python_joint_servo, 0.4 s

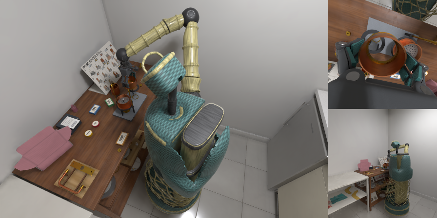R joints 149 39 46 126 -53 -70 45, 544 -145 229, 0 -1 -100, -30 96 -1, 97. Torso joints 519. Base. Camera -254 440 1091, 39 -49 -78, -79 -62 -1
arm.servo_j([2.603, 0.689, 0.807, 2.204, -0.931, -1.213, 0.787])
arm.gripper.move(0.097)
torso.move(0.519)
base.move(0.000, 0.000, 0.000)

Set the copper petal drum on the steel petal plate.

arm.servo_j([2.547, 0.544, 0.941, 2.197, -0.877, -1.162, 0.754])
arm.gripper.move(0.087)
